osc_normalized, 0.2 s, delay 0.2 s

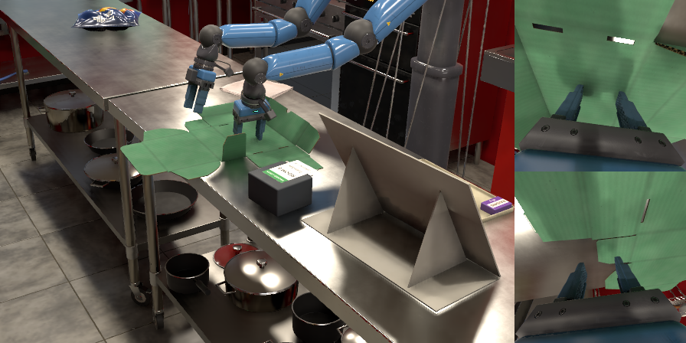R 710 -205 1019, 35 6 -93, -5 100 5, 52. L 646 26 988, -2 -25 -97, 99 -11 0, 60. Base. Camera 1586 1641 1801, -46 -77 -44, -86 52 0

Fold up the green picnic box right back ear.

[-0.003, 0.002, 0.003, 0.001, 0.002, 0.002, -0.04, 0.000, 0.000, 0.000, 0.000, 0.000, 0.000, -0.30, 0.000, 0.000, 0.000]
